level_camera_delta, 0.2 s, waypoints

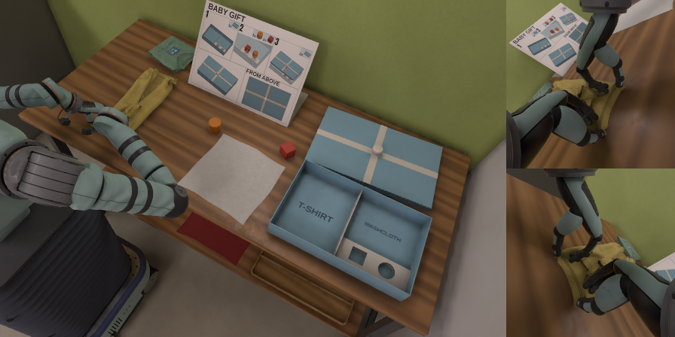R -374 978 768, -9 100 1, 0 -1 100, 16, tips 13 25 105, 17 53 106, 3 54 105. L -445 978 801, 5 100 -7, -83 1 -55, 16, tips 13 -25 105, 18 -53 106, 4 -54 105. Base. Camera 994, 5 83 55, 100 -7 0

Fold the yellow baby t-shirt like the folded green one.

R500503499500499501491t500505500i500494499m500495500 L500502500500501500491t500495500i500506500m500505500 B500500500
